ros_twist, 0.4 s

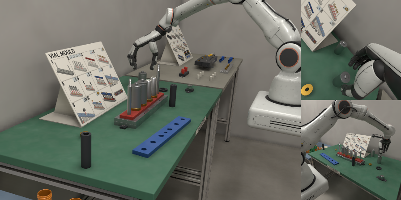R 786 -182 130, 0 1 -100, 91 41 0, 68, tips 21 22 176, 29 111 178, 5 111 178, -17 112 173, -39 114 155. Base. Camera 64 1378 480, 38 -88 -30, -91 -41 5

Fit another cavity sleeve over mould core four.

twist: {linear: {x: 0.000, y: 0.002, z: -0.070}, angular: {x: 0.00, y: 0.00, z: 0.00}}
gripper: {position: 0.044}
thumb: {thumb_x: 0.000, thumb_y: 0.035, thumb_z: 0.000}
index: {index_x: 0.000, index_y: -0.029, index_z: 0.000}
middle: {middle_x: 0.000, middle_y: -0.032, middle_z: 0.002}
ring: {ring_x: 0.000, ring_y: -0.032, ring_z: 0.000}
little: {little_x: 0.000, little_y: -0.038, little_z: 0.000}
cmd_vel: {linear: {x: 0.000, y: 0.000}, angular: {z: 0.000}}
